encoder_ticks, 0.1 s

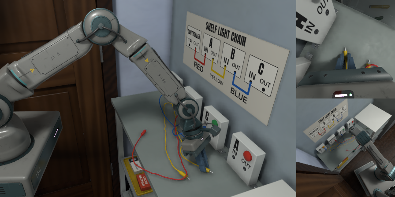R joints -20 55 -23 89 2 22 47, 699 -12 15, 31 -26 -91, -64 -77 0, 11. Torso joints 520. Base. Camera 474 -627 637, 4 87 -49, 100 -5 1
1823,2675,1789,3063,2072,2293,2583,11,520,0,0,2048

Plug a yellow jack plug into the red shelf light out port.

1831,2663,1798,3069,2066,2289,2566,0,520,0,0,2048
